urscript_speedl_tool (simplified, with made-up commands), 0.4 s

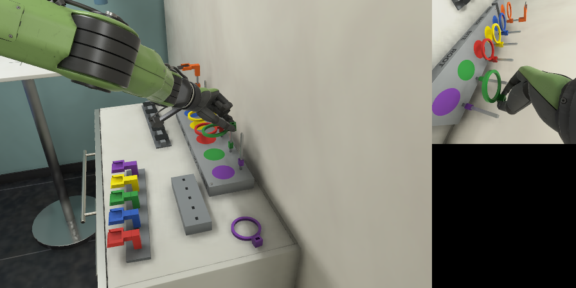R 37 453 792, 77 63 -10, 9 5 99, 5, tips 16 34 124, 16 62 125, 7 45 63, -10 43 55. Base. Camera 602, 0 54 84, 100 0 0

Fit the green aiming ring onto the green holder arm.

speedl(in_tool([-0.053, 0.070, -0.047, -0.36, -0.15, -0.49]), a=5)
rq_move(255)
set_thumb([0.000, 0.000, 0.000])
set_index([0.000, 0.000, 0.000])
set_middle([0.000, 0.000, 0.000])
set_ring([0.000, 0.000, 0.000])
set_base([0.000, 0.000, 0.000])
